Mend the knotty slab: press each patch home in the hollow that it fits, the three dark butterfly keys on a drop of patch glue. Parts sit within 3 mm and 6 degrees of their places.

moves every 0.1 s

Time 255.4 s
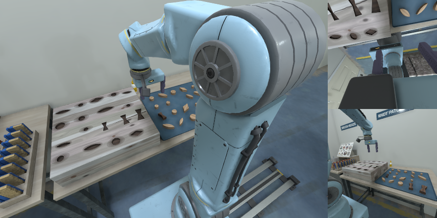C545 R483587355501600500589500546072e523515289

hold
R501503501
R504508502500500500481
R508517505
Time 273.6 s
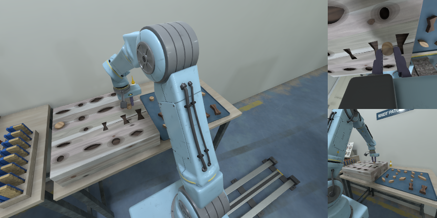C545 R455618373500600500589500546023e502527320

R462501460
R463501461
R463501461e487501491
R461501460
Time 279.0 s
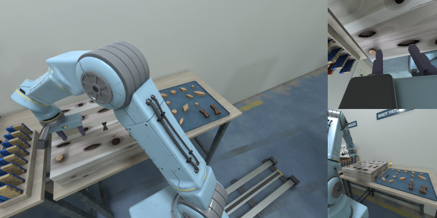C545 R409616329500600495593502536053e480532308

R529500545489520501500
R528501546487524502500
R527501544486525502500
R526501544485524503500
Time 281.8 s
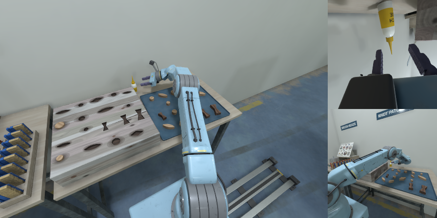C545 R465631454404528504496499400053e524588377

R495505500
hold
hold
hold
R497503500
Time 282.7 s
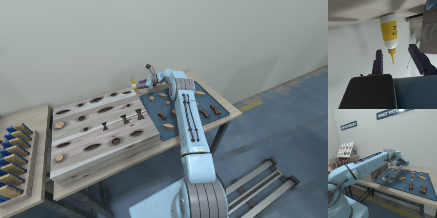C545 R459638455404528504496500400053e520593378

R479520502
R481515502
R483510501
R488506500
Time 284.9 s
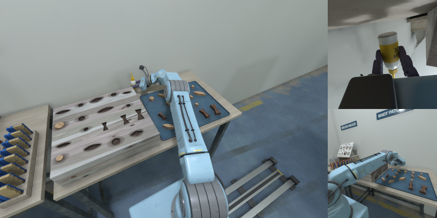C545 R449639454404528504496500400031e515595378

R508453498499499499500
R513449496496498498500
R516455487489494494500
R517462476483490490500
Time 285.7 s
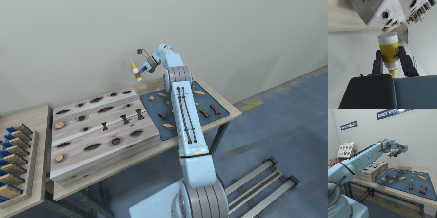C545 R462610432423552463508450414031e514576371

R514498456475492471500
R515498456476494469500
R514498456479495467500
R515498458482496465500
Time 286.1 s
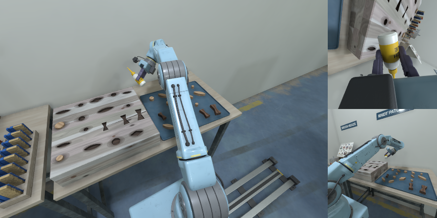C545 R468609413455565438484426435031e508567366

R515497458484498463500
R515497459487499463500
R515497459490500462500
R514497461494501462500
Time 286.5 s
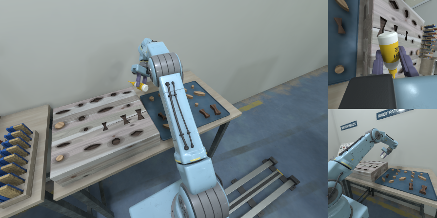C545 R475607396492568427444436447031e501557358

R515496461497501461500
R514496462500501461500
R514496462503502461500
R514496461506502462500e477480466
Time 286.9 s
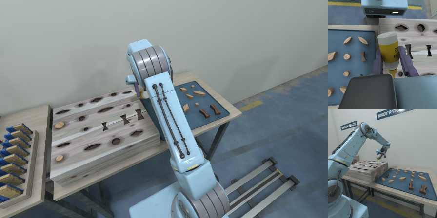C545 R482605379529563428417479448031e491547345

R513497458508502464500e480480463
R510500456509501468500
R501506460507500478500
R494512468505500487500
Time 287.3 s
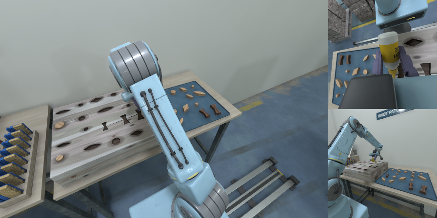C545 R485605364551555434415517449031e484540329

R491514481502500494500
R492510492
R495505498
hold
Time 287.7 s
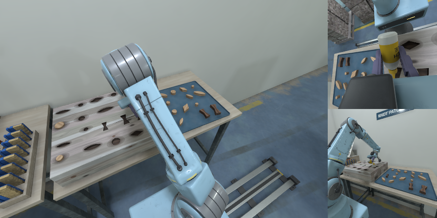C545 R482609358554554435417523450031e480540327

hold
hold
R500503499
R500506499
R500509499
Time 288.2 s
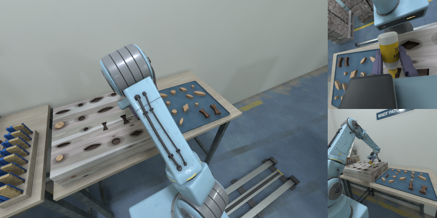C545 R482611358554554435417523450031e480540327

R500511498500501500500
R500512499
R500510500
R499508500
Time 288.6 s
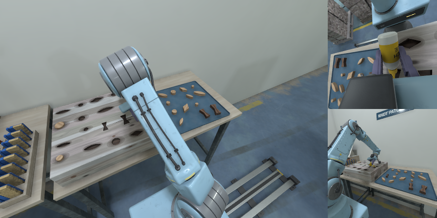C545 R482616357553554435416523451031e478542328

R500506500
R500504500
R500502500
hold
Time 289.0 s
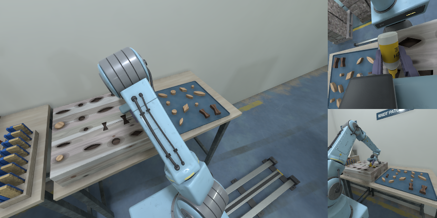C545 R481617358553554435416523451031e477543328

hold
hold
R500498500
R500494500
R500488500
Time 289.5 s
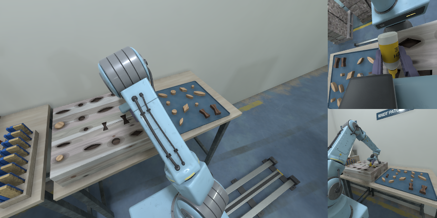C545 R482616357553554435416523450031e478543328

R498484499500499500500
R492484497500497500500
R486487494500495500500
R481493491500493500500
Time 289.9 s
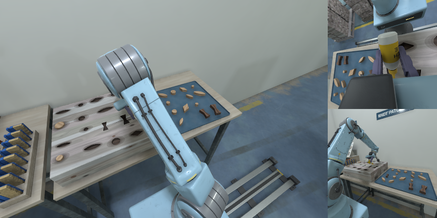C545 R477609356557554438419523446031e479540325

R479498491500492500500
R479502492500493500500
R481504493500494500500
R487508494500496500500
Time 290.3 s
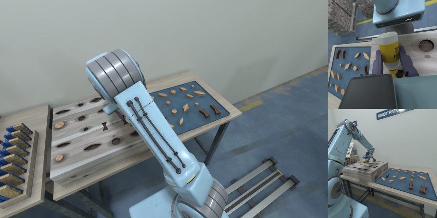C545 R469610352563554444425523438031e474541321

R492511496500498500500
R496512498
R498511500
R500510500
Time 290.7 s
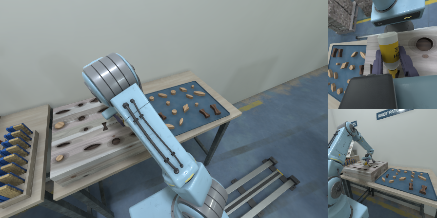C545 R467615352563554445426523437031e471544322

R500508500
R501505500
Re502500503
R500501500
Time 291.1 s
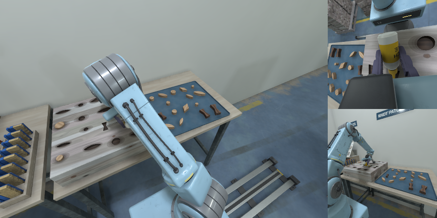C545 R467617352563554445426523437031e471544322

hold
hold
R500497500
R500493500
R499488499
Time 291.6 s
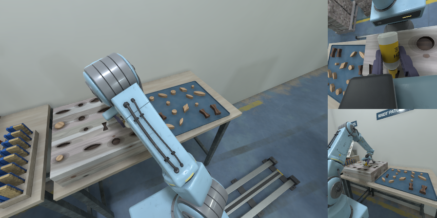C545 R467617352563554445426523437031e472544322

R497484498
R489484495
R481488491499501500500
R476494488499502499500
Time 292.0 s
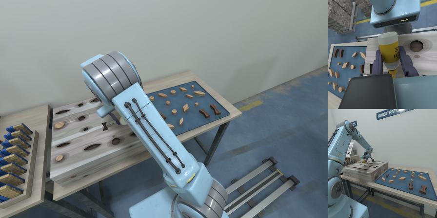C545 R463610349563554444425522438031e472542320

R475499487500503499500
R474500487500503500500
R475500488500502501500
R479502489500502500500
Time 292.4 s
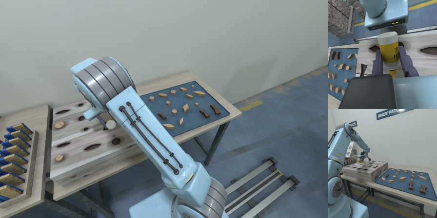C545 R452609344561554442423523440031e468545319

R482504490500502500500
R486507493
R491510496500501500500
R496512498
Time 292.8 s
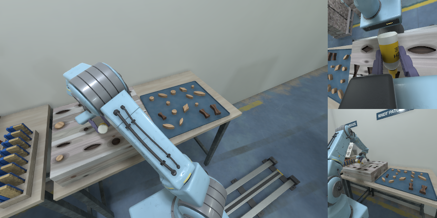C545 R446612341560554441422523442031e464548318

R499512500
R500510500
R500507500
R500505500
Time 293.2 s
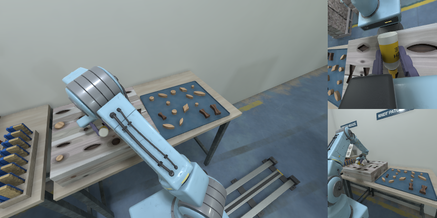C545 R445616341560554440422523442031e462550318

R500503500
hold
R500501500
hold
hold
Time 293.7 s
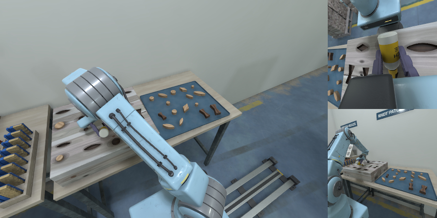C545 R445617341560554441422523442031e461550317

R500494500
R501487499
R507479495499500501500
R513474491498500503500
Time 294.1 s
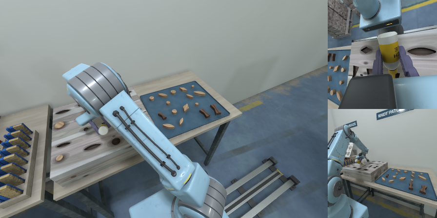C545 R447611339559554440422521442031e464547317

R517474490497499505500
R517477493495499507500
R515484508494498510500
R512490525492497515500
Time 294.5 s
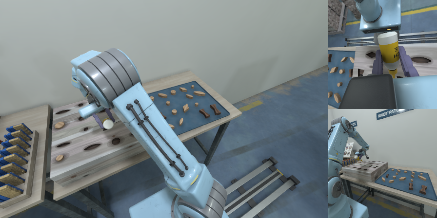C545 R453603339554557438421509439031e474538315

R508497539489497522500
R505501547488496529500
R503504551488495535500
R501505551490495537500
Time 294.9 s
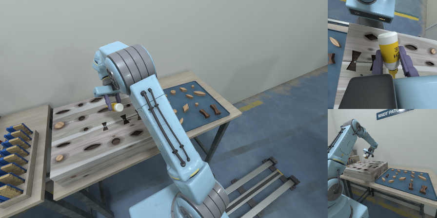C545 R456603360529564429433460437031e481542330

R500506550494496537500
R500506551497497538500
R500505553500498539500
R500505553502499539500
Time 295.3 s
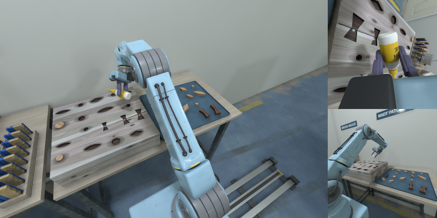C545 R456605383494568427469429437031e491550346

R499504553506500538500e528523534
R499504554509502537500
R499504555512505537500
R498504555515506536500
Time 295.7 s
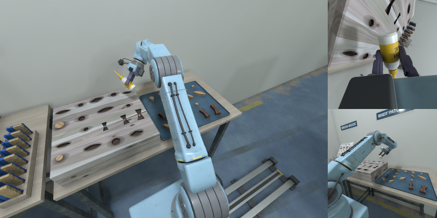C545 R455607406453563438506432427031e503560360

R498503555518508533500
R499503556520511531500
R499503558523514529500
R499503557524516526500
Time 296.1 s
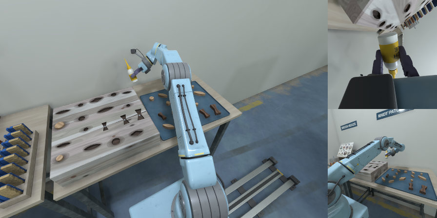C545 R455608431420549467517465408031e512570369

R498508556523517522500
R497516554521517518500
R493528543517514513500
R490537528512511509500
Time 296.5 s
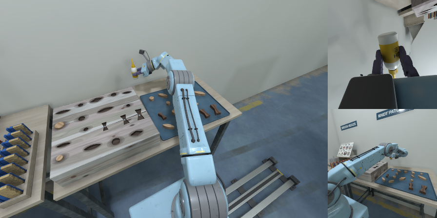C545 R454617451406533497501495400031e517581374

R487545514507507505500
R486550505503504502500
R488546500
R494537499500501500500
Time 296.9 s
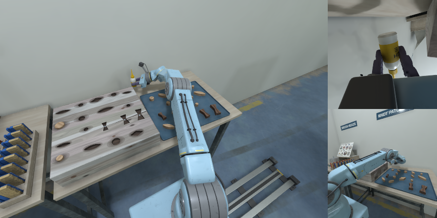C545 R449636454405530504496500400031e516592377

R498526500
R499517500
R499512499
R499510499
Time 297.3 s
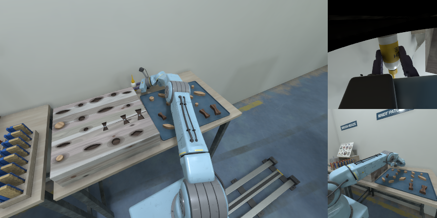C545 R448644453405530504495500400031e516597378

R500508500
R500506500
hold
hold
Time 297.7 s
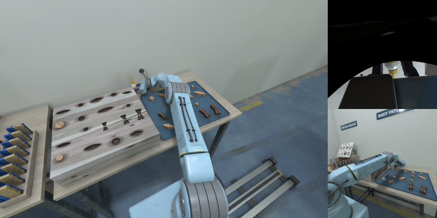C545 R448645454405530504495500400031e515599379

R500501500500500500520
hold
R500501500
hold
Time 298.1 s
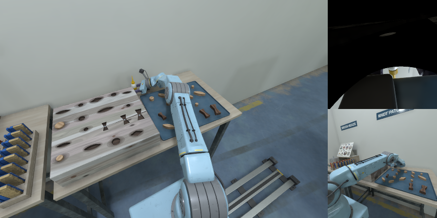C545 R448646454405530504495499400051e516599379

hold
hold
R500500502
R500500505
R500500505
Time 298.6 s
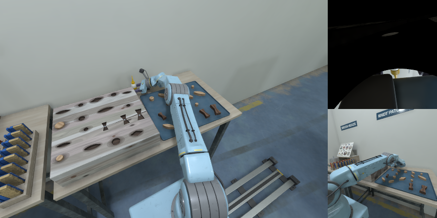C545 R449646455405530504496500400051e515601379

R500499503
hold
hold
hold
R505496500
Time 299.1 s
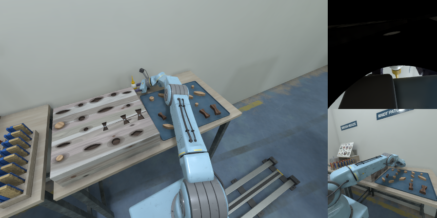C545 R449646455405530504495499400051e515602379

R512491499
R522482499
R530474499
R536467498501499499500
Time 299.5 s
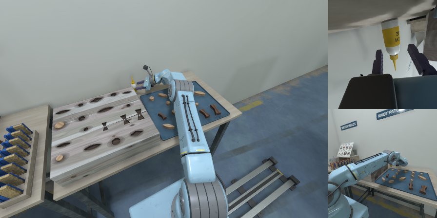C545 R457638455405530504495500400051e521594378

R539464497503499497480
R540468495507498493500
R541475491512496489500
R545486484517493484500
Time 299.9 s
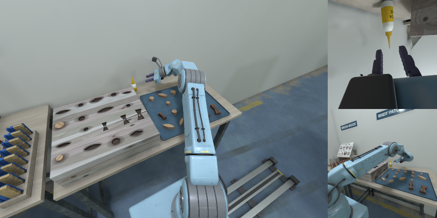C545 R474625452408538505499511401031e529578374

R550495479521490479500
R550503476522487477500
R551508474522484476500
R551509473521482476500
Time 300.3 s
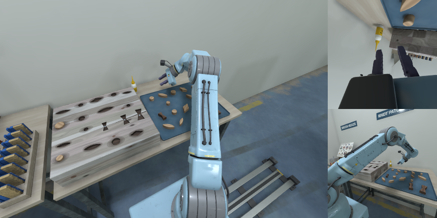C545 R494625444421561506521536409031e537561364

R550509474519480476500
R552509473518478475500
R552509473516476476500
R552509473513474477500
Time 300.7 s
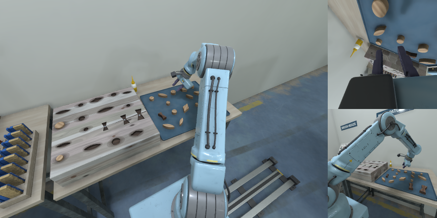C545 R516628432444583506560545434031e540549355

R552510473511472477500
R552510473509471477500
R552511474507470478500
R553512475505469480500
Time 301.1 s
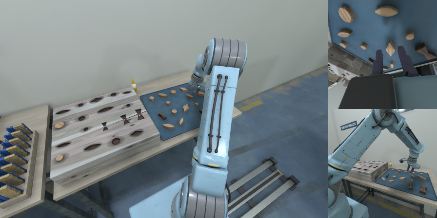C545 R538632420472596503592528473031e543542348

R553513475503469481500
R551513475501474484500
R549513476500480488500
R543512480499488493500
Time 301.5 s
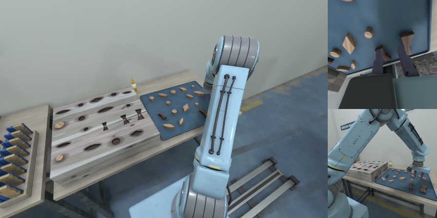C545 R563638408497600501598503518031e548540344

R535510484499495497500
R524508489500498499500
R514504493
R506502496
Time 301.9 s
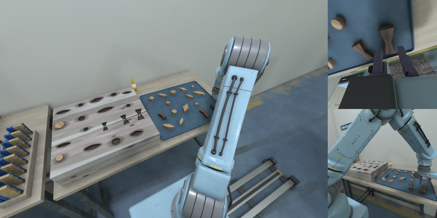C545 R574641403499600500597501523031e553540343

hold
hold
hold
R500507501
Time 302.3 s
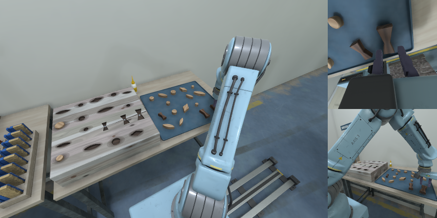C545 R575642402500600500597500523031e553540342

R500514502
R499517501500501500500
R499515500
R500510500
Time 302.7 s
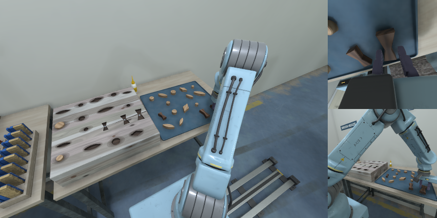C545 R574649403500600500598500522031e554543345

R501507500
R502503500
R503501501
hold
